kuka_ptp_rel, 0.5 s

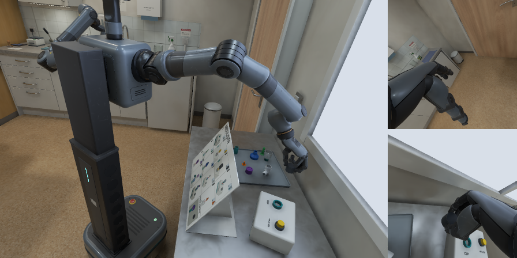R joints 32 112 -80 76 -99 42 -93, 315 -756 990, -1 -1 -100, -4 -100 1, 26, tips 16 26 123, 25 68 124, 6 69 124, -13 41 57. L joints -29 62 67 132 87 -96 11, 343 494 1264, 0 0 -100, -100 0 0, 96, tips 17 13 122, 29 -106 123, 6 -107 125, -18 -107 121. Torso joints 770. Base. Camera -500 -783 1526, 72 47 -50, 59 -81 8

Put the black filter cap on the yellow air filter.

R: PTP_REL {A1 -5.99, A2 9.04, A3 -7.36, A4 0.63, A5 13.73, A6 -2.93, A7 1.26}
R: GRIP(11.9)
